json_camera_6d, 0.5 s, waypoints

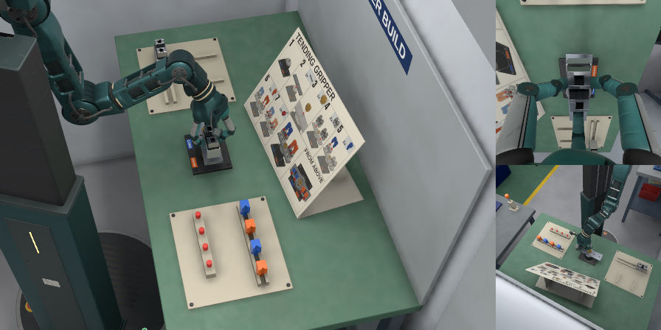R -98 -76 1844, -2 60 80, -95 -25 16, 33, tips 0 -25 151, 24 14 151, -19 11 151. Base. Camera 1548, 2 -60 -80
{"arm": {"position": [-0.098, -0.076, 1.844], "rotation": [-0.296, 0.757, -0.583, -0.955, -0.249, 0.162], "gripper": 0.033, "thumb": [0.000, -0.025, 0.151], "index": [0.024, 0.014, 0.151], "middle": [-0.019, 0.011, 0.151]}, "base": [0.000, 0.000, 0.000]}

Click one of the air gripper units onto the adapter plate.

{"arm": {"position": [-0.098, -0.079, 1.846], "rotation": [-0.307, 0.747, -0.590, -0.951, -0.258, 0.169], "gripper": 0.019, "thumb": [0.001, 0.007, 0.132], "index": [-0.014, -0.013, 0.120], "middle": [0.014, -0.007, 0.128]}, "base": [0.000, 0.000, 0.000]}
